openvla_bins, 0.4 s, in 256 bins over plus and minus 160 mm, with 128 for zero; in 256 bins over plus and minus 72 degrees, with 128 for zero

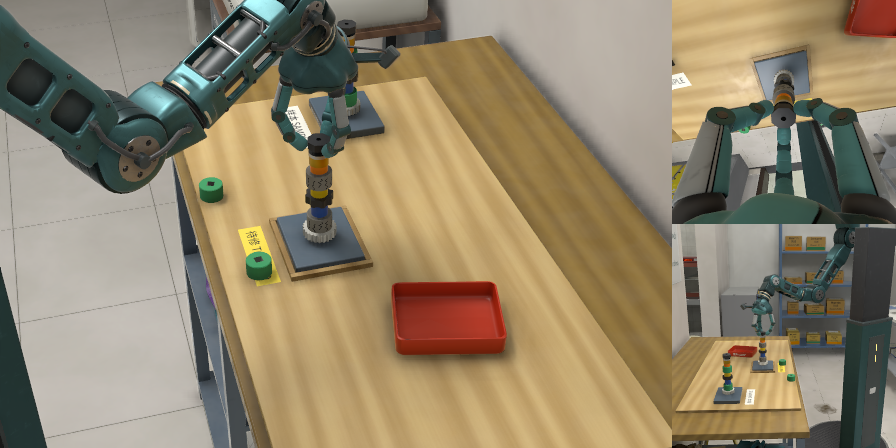R -23 -114 1387, 0 78 62, -43 56 -71, 29, tips 0 -23 152, 19 11 153, -20 11 153. Base. Camera 962, 0 -79 -62

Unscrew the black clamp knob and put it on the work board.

128 127 128 128 69 82 20 128 130 127 123 126 125 135 125 125 128 128 128
